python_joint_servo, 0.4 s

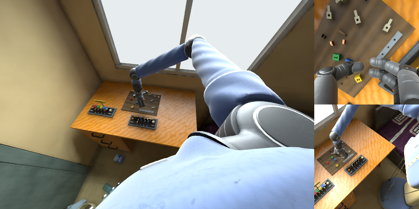R joints 83 35 -114 94 -61 -11 -23, 760 -218 830, 5 -1 -100, -99 15 -6, 12, tips 0 -18 159, 15 17 160, -15 16 160. Torso joints 858. Base. Head -30 53. Camera 122 -43 1665, 52 -30 -80, -50 -87 0
arm.servo_j([1.454, 0.618, -1.995, 1.647, -1.070, -0.190, -0.406])
arm.gripper.move(0.012)
arm.move_thumb(0.000, -0.018, 0.159)
arm.move_index(0.015, 0.017, 0.160)
arm.move_middle(-0.015, 0.016, 0.160)
torso.move(0.858)
base.move(0.000, 0.000, 0.000)
head.move(-0.520, 0.920)

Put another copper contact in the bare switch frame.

arm.servo_j([1.414, 0.603, -1.954, 1.407, -1.072, -0.072, -0.250])
torso.move(0.857)
